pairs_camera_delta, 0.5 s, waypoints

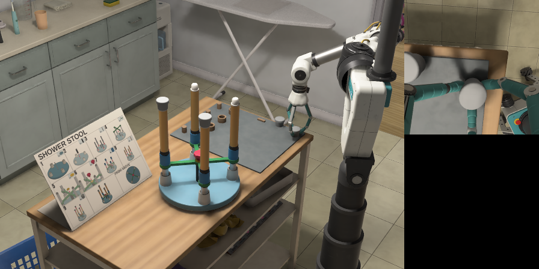R 409 -15 2543, 0 84 54, 45 48 -76, 29, tips 0 -19 197, 19 12 199, -19 12 199. Base. Camera 1383, 0 -84 -54

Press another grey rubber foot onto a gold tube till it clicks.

position x=+0 y=+0 z=+0 grip=-5 thumb thumb_x=+0 thumb_y=+27 thumb_z=-10 index index_x=-38 index_y=-24 index_z=-19 middle middle_x=+40 middle_y=-23 middle_z=-19 | base forward=+0 left=+0 turn_left=+0.0
